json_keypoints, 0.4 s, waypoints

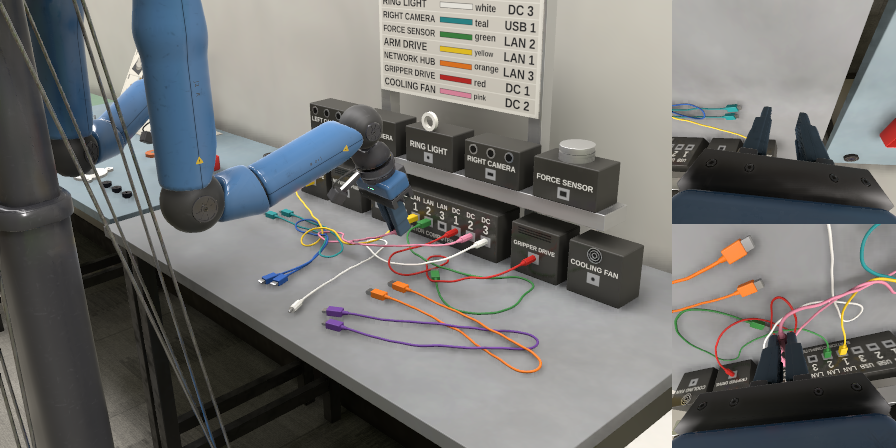R 462 -248 106, 38 1 -92, 5 100 3, 11. L 391 328 116, 34 -8 -94, 23 97 0, 34. Base. Camera -462 -1209 654, 58 72 -38, 76 -64 -5
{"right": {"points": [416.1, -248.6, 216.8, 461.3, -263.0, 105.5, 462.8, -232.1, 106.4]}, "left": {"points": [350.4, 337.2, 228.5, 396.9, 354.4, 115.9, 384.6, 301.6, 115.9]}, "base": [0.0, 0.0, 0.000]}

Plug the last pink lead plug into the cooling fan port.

{"right": {"points": [413.7, -332.0, 219.1, 463.8, -342.8, 110.1, 464.2, -322.5, 110.1]}, "left": {"points": [350.4, 336.8, 228.7, 396.9, 354.2, 116.1, 384.6, 301.5, 115.9]}, "base": [0.0, -0.2, 0.000]}
